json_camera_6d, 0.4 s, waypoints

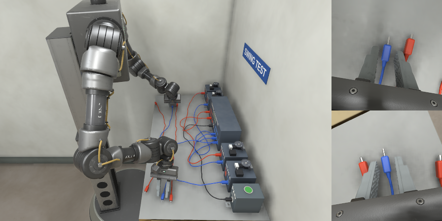R -13 355 892, -8 99 8, -98 -9 19, 26. L 48 -37 1473, 4 44 90, 100 -1 -4, 26. Base. Camera 1590, -3 -83 -56
{"right": {"position": [-0.013, 0.355, 0.892], "rotation": [-0.198, 0.063, -0.978, -0.977, -0.093, 0.192], "gripper": 0.026}, "left": {"position": [0.048, -0.037, 1.473], "rotation": [0.009, -0.899, 0.437, 0.999, -0.009, -0.039], "gripper": 0.026}, "base": [0.000, 0.000, 0.000]}

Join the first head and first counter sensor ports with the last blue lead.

{"right": {"position": [-0.013, 0.357, 0.892], "rotation": [-0.198, 0.064, -0.978, -0.977, -0.091, 0.192], "gripper": 0.000}, "left": {"position": [0.047, -0.037, 1.474], "rotation": [0.009, -0.898, 0.440, 0.999, -0.009, -0.039], "gripper": 0.000}, "base": [0.000, 0.000, 0.000]}
